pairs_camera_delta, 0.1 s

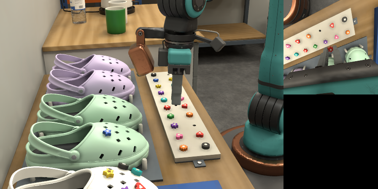R 80 7 822, -2 94 35, -6 34 -94, 15. Camera 446, -3 -91 -41

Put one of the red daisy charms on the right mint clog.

position x=-64 y=-7 z=-37 rotation rx=-5.0 ry=+7.2 rz=+6.3 grip=-15
